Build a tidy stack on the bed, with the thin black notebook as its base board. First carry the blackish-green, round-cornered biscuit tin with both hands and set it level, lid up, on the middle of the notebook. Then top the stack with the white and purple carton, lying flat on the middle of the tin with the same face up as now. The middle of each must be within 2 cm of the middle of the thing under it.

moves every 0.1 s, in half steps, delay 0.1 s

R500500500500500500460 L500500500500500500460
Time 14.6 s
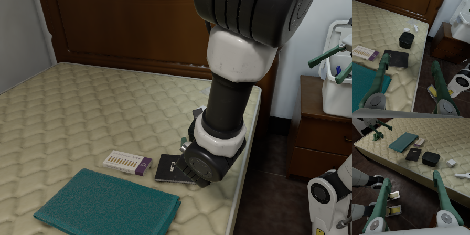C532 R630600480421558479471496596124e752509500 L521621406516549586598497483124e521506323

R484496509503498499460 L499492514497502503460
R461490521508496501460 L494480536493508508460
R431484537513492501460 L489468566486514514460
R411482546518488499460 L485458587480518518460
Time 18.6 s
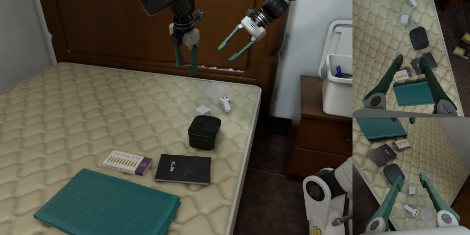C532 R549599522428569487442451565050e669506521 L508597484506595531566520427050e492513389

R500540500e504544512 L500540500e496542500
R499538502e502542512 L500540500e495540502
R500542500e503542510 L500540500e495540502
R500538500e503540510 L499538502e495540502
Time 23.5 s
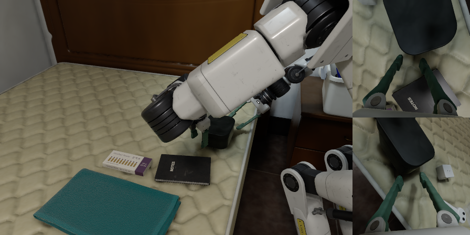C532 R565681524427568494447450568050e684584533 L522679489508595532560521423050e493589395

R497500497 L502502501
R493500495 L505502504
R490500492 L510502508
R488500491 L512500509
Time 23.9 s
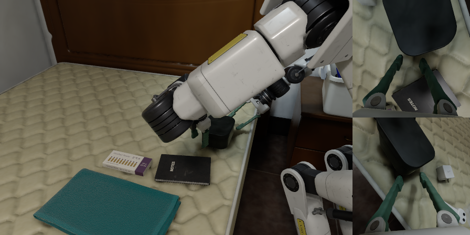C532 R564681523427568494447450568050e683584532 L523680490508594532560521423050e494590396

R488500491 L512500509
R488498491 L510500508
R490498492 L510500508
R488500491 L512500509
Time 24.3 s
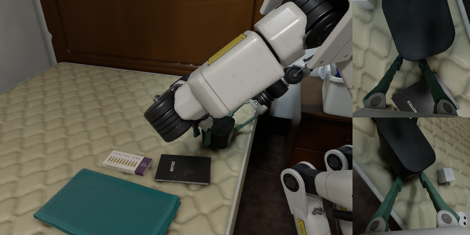C532 R561680521427568494447450568050e681584532 L525680491508595532560521423050e495591398

R488500491 L512500509
R489498489 L512502509
R490498487 L511500511
hold
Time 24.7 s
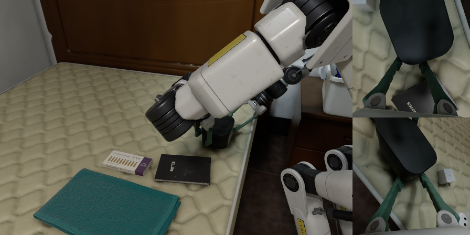C532 R560681520427569495447450569051e680585531 L526680492508595531559520422051e495591399

hold
hold
R492488488 L508490507
R492476488 L508478507
R492460488 L504460506
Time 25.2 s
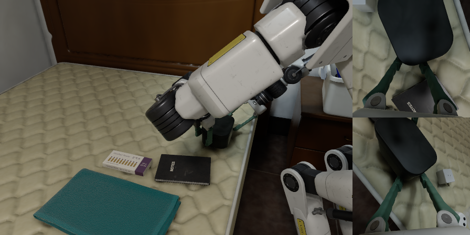C532 R560679521427568495448450569051e680584532 L527678492508595531559520422051e495591400

R488450480 L500448500
R477442465 L486440486
R462444450499494502500 L474440468501496498500
R446462431 L459458445501494498500
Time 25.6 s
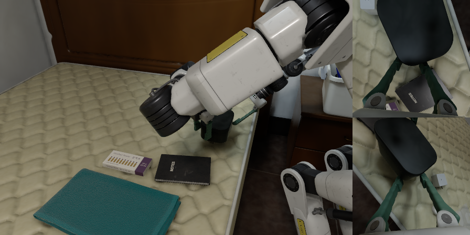C532 R556668516427568495448449569051e680579535 L523667487507595530559520422051e490585396

R436482418498492499500 L451482433503494497500
R432494411498492499500 L445494426503494497500
R432498411499492502500 L445494426503494499500
R435500409 L445494426501494498500
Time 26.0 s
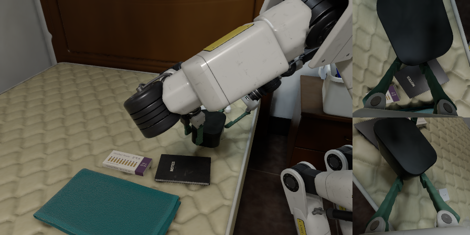C532 R544666501427568492445450567051e667581529 L512665471506595531562521424051e485573379

R435498409500494500500 L445498426501494496500
R432496411500492500500 L445498426503494497500
R432496411500492500500 L445496426503494499500
R435500409500494500500 L445496426503494499500
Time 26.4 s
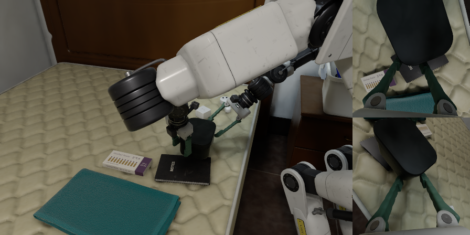C532 R530666485428568489443450565051e653583519 L500665454506595531564520426051e481557365

R436504412500494500500 L446502431503494499500
R445520422 L454518443
R459536436 L465534458
R475544455 L481542477
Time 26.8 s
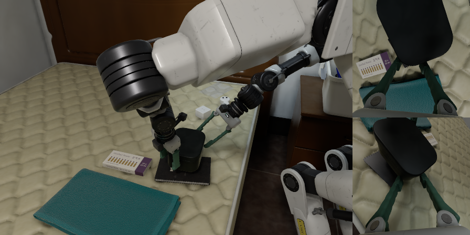C532 R520670472428568489442450565051e642586505 L489670440506595531565520427051e481546359

R485538473 L491538494
R492528482 L500528504
R495516485 L501516507
R497506486
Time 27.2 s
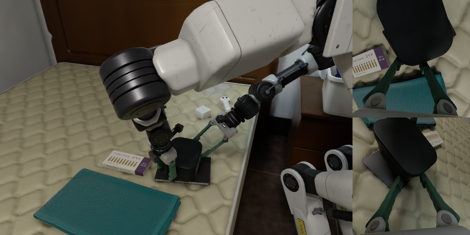C532 R518677469428568489442450565051e639589499 L488676438505595531565520427051e482550359

hold
hold
R496498488
R497498490499496502517 L502498505503498499518
R512498503 L490498494
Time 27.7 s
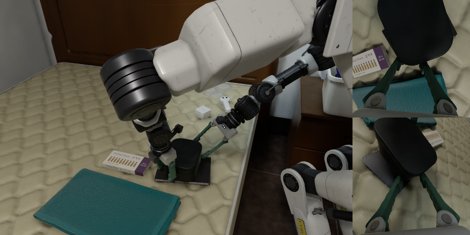C532 R518677469428568488442450565051e639589499 L487676438505595531566520427051e482550359

R529496520 L478494480
R541488538 L477472476500498500500
R549478545501500498500 L484444485500494500540
R563470558504502489500 L490434494503474497540
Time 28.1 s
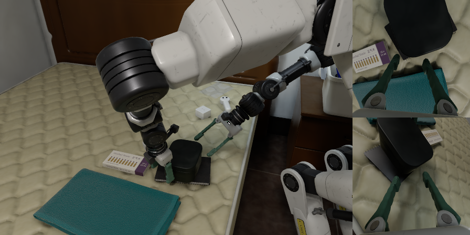C532 R528674477429569488441450564068e647588509 L483668435504594533569521431082e480541358

R577464572507504481500 L491436496504454495536
R580464575509504478500 L487438499505444493500
R576470569508504475500 L481440505507442494500
R561476557506504479500 L473446513507440494500
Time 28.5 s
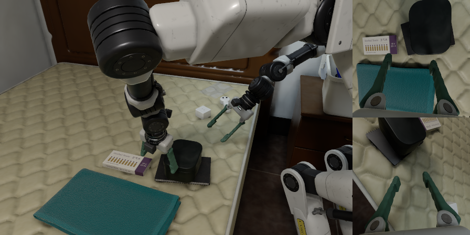C532 R542667490438578494437455563068e655578524 L481657435496593536589520460112e480525358

R546484542505502483500 L466452521507440494500
R523492522 L459466533507440494500
R508498507501500496500 L454482540507442494500
L452500543505442493500
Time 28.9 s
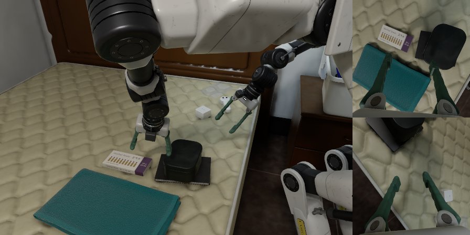C532 R549665496444583497434458563068e657574528 L471649442483592536598516508112e480525358

L452508543507440494500
L453518542507440494500
L454524540506440496500
L457528539504440495500e504602532
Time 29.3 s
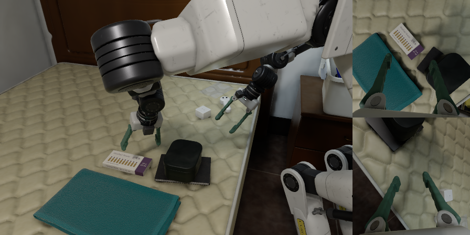C532 R549665496444583497434458563068e657574528 L462653450474591531589510545112e480543360

L459532538504442495500
L461536538506442496500
L465540533506442496500
L466538532506444496500
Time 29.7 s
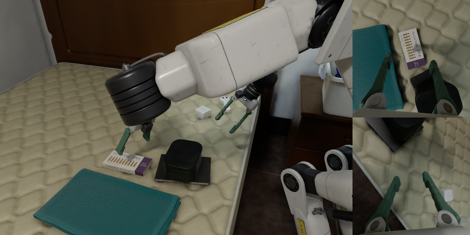C532 R549665496444583497434458563068e657574528 L453661458466592520558504582112e482563370

L467534528504448495500
L477528521503460497500
L483520515503470499500
L491512507
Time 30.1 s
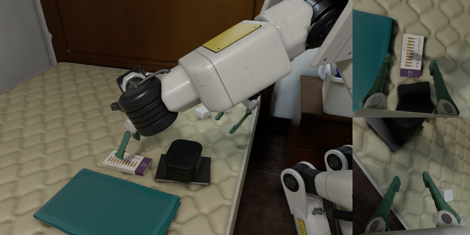C532 R549665496444583497434458563068e657574528 L449666462464592513535500594112e485574381

L497504503500494500500
L500500500
hold
L498502499
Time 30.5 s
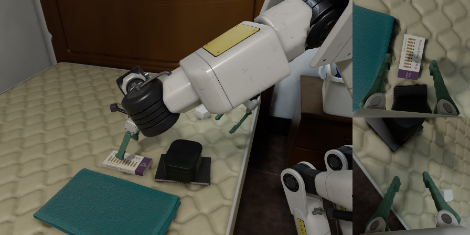C532 R549665496444583497434458563068e657574528 L448667463463592512532500595112e485575382

L495518502500502500500
L490536504
L486554507500502500500
L486564507
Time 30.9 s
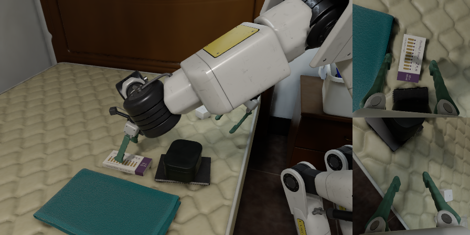C532 R549665496444583497434458563068e657574528 L446674464464592512533501594112e486578384

L491560505
L497550503502502501488
L497534501
L500522500500500500500
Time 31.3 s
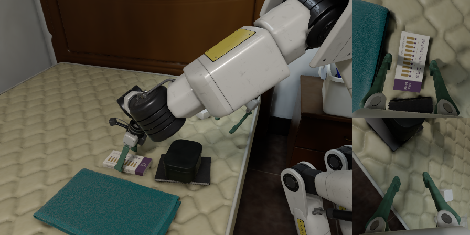C532 R549665496444583497434458563068e657574528 L445685464464592513534500594112e489582386

hold
L500502500
hold
hold
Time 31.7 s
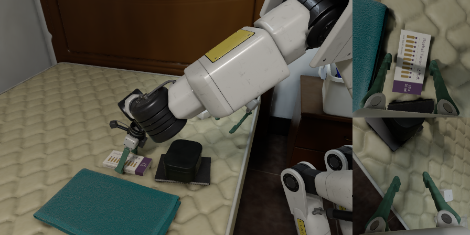C532 R549665496444583497434458563068e657574528 L445686464464592513534500594102e489583387

L500500500500500500475
hold
hold
hold
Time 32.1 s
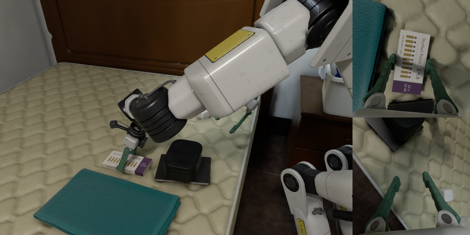C532 R549665496444583497434458563068e657574528 L445686464464592513534500594087e489583387

hold
L500500500500500500494
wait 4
L499498502
hold
hold
hold
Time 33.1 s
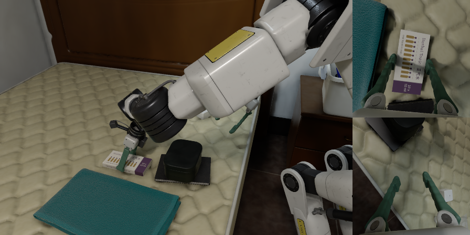C532 R549665496444583497434458563068e657574528 L445686465464592513534500594086e489583387

L503480499
L504460500
L510440497500504500500
L519428497500510500500
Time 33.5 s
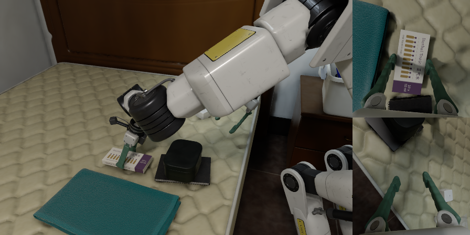C532 R549665496444583497434458563068e657574528 L446678465464592514535500594086e487579384

L526422495500528500500
L534422496499546497500
L543428496499556497500
L554436494498560499500
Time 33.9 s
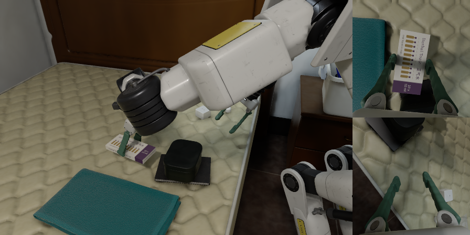C532 R549665496444583497434458563068e657574528 L453662464469592523560500580086e482567375

L568450491500560500500
L578466488501560498500
L585482487501560498500
L587494487501560498500
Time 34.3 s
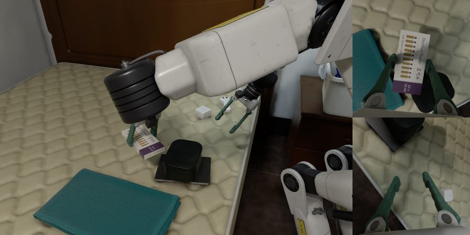C532 R549665496444583497434458563068e657574528 L468654461481592533588501547086e480555366

L587498487501560498500
L588500485501560498500
L588500484500560500500
L586502485500558500500
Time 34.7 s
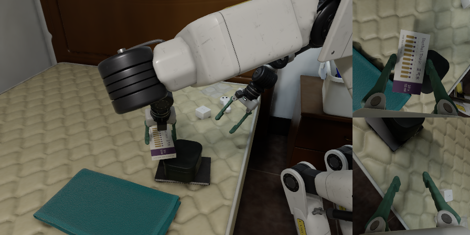C532 R549665496444583497434458563068e657574528 L487654458497592538600501505086e480548362

L577506485499550497500
L567516488499540497500
L551528490500524500500
L533536494500508500500
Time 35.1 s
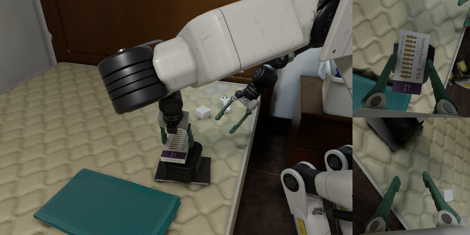C532 R549665496444583497434458563068e657574528 L501658456509592537597500476086e481551362

L517530496
L506518500
L500508500
hold
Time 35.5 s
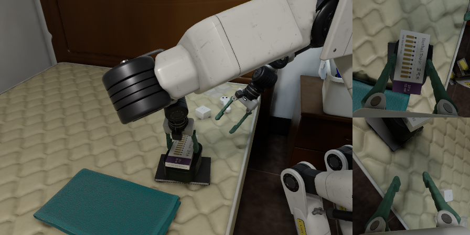C532 R549665496444583497434458563068e657574528 L503662455509592537597500476086e482554362

hold
L500500500500500500522
hold
hold
hold
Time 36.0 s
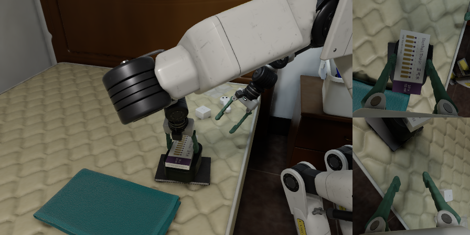C532 R549665496444583497434458563068e657574528 L503662455509592537597500476100e482554362

hold
hold
L501496498
L501478498
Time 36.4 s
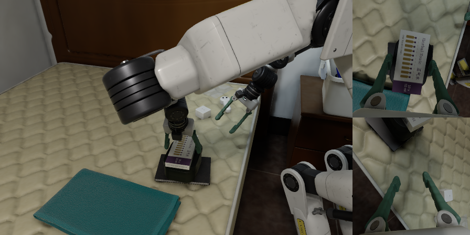C532 R549665496444583497434458563068e657574528 L503662455509592537597500476108e481554362

L499456497
L496436490
L496426479
L492422467
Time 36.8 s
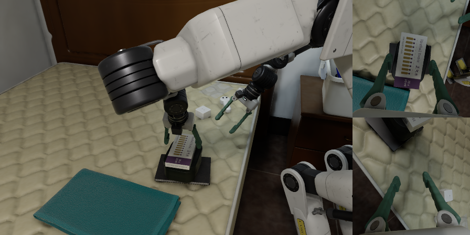C532 R549665496444583497434458563068e657574528 L503652454509592537597500476108e480542360

L490426460
L490436461
L493448469
L495470481
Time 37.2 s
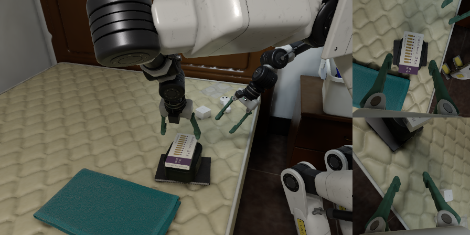C532 R549665496444583497434458563068e657574528 L501636445509592537597501476108e480518358

L499490493
hold
hold
hold
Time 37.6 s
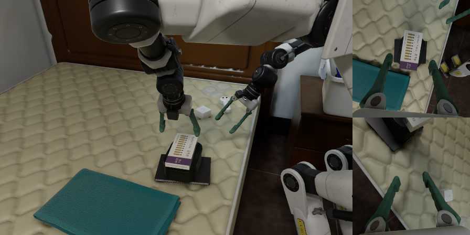C532 R549665496444583497434458563068e657574528 L501635444509592537597500476108e481515358

hold
hold
hold
hold
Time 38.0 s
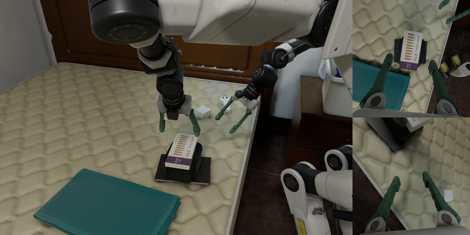C532 R549665496444583497434458563068e657574528 L501635444509592537597500476108e481515358

hold
hold
hold
hold
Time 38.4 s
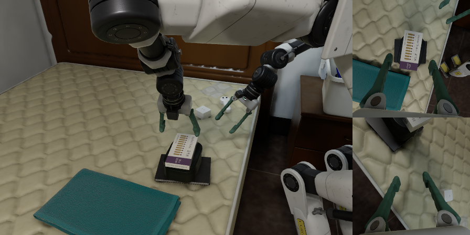C532 R549665496444583497434458563068e657574528 L501635444509592537597500476108e481515358

done
